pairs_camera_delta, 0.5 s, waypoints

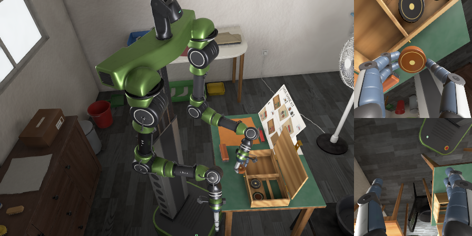R 191 469 1242, 11 73 67, 4 -68 73, 126, tips 0 -75 146, 12 74 147, -12 74 147. L 372 291 1477, 5 77 64, -68 49 -54, 49, tips 0 33 145, 12 -34 146, -12 -33 147. Base. Camera 2151, -11 -73 -67

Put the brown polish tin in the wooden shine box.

R: position x=+0 y=+0 z=+0 rotation rx=+0.2 ry=-0.3 rz=-0.2 index index_x=+0 index_y=+0 index_z=+0 middle middle_x=+0 middle_y=+0 middle_z=+0 | L: position x=+85 y=+90 z=-91 rotation rx=-3.9 ry=+1.7 rz=+6.0 grip=-14 thumb thumb_x=+0 thumb_y=-21 thumb_z=-6 index index_x=+0 index_y=+18 index_z=-4 middle middle_x=+0 middle_y=+18 middle_z=-4 | base forward=+0 left=+0 turn_left=+0.0
